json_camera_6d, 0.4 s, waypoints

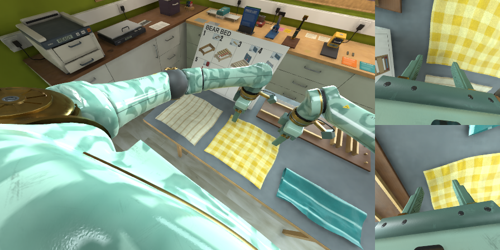R 381 48 553, 0 56 83, -62 65 -44, 65. L 237 -50 619, -1 56 83, -61 66 -45, 65. Base. Head 37 56. Camera 544, 0 -56 -83
{"right": {"position": [0.381, 0.048, 0.553], "rotation": [0.784, 0.517, -0.343, -0.620, 0.650, -0.439], "gripper": 0.065}, "left": {"position": [0.237, -0.050, 0.619], "rotation": [0.796, 0.505, -0.335, -0.606, 0.655, -0.451], "gripper": 0.065}, "base": [0.000, 0.000, 0.000], "head": [0.650, 0.980]}

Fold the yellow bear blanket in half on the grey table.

{"right": {"position": [0.382, 0.049, 0.553], "rotation": [0.785, 0.514, -0.347, -0.620, 0.655, -0.432], "gripper": 0.065}, "left": {"position": [0.237, -0.049, 0.617], "rotation": [0.795, 0.511, -0.327, -0.606, 0.659, -0.445], "gripper": 0.065}, "base": [0.000, 0.007, 0.000], "head": [0.646, 0.982]}
